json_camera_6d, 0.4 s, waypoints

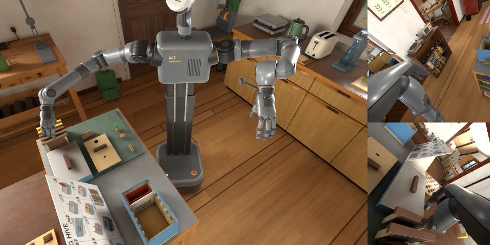R -725 69 1203, -22 79 57, 32 61 -73, 9, tips 17 29 124, 25 64 125, 6 44 75, -13 40 67. L 297 14 887, -3 69 73, -9 -73 68, 96, tips 17 13 122, 29 -106 123, 6 -107 125, -18 -107 121. Base. Camera 1088, 3 -69 -73
{"right": {"position": [-0.725, 0.069, 1.203], "rotation": [0.922, -0.016, 0.387, 0.315, 0.611, -0.726], "gripper": 0.009, "thumb": [0.017, 0.029, 0.124], "index": [0.025, 0.064, 0.125], "middle": [0.006, 0.044, 0.075], "ring": [-0.013, 0.040, 0.067]}, "left": {"position": [0.297, 0.014, 0.887], "rotation": [-0.995, 0.044, -0.089, -0.093, -0.726, 0.682], "gripper": 0.096, "thumb": [0.017, 0.013, 0.122], "index": [0.029, -0.106, 0.123], "middle": [0.006, -0.107, 0.125], "ring": [-0.018, -0.107, 0.121]}, "base": [0.000, 0.000, 0.000]}

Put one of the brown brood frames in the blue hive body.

{"right": {"position": [-0.728, 0.071, 1.209], "rotation": [0.924, -0.011, 0.382, 0.307, 0.616, -0.725], "gripper": 0.008, "thumb": [0.017, 0.029, 0.124], "index": [0.025, 0.064, 0.125], "middle": [0.006, 0.044, 0.074], "ring": [-0.013, 0.040, 0.066]}, "left": {"position": [0.298, 0.015, 0.887], "rotation": [-0.995, 0.043, -0.089, -0.092, -0.726, 0.682], "gripper": 0.096, "thumb": [0.017, 0.013, 0.122], "index": [0.029, -0.106, 0.123], "middle": [0.006, -0.107, 0.125], "ring": [-0.018, -0.107, 0.121]}, "base": [0.000, 0.000, 0.000]}
